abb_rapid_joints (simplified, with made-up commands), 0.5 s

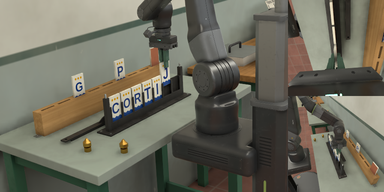R joints 19 23 100 0 57 71, 416 -193 166, 0 0 -100, 100 0 0, 7. Torso joints 452. Base. Camera -732 1320 671, 61 -73 -32, -78 -62 -7
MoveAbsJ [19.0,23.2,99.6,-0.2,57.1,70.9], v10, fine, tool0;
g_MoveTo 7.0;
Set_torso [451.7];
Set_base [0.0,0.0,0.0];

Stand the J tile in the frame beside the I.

MoveAbsJ [19.0,27.9,102.6,-0.2,49.3,70.9], v100, fine, tool0;
g_MoveTo 6.1;
Set_base [-0.2,0.2,0.0];
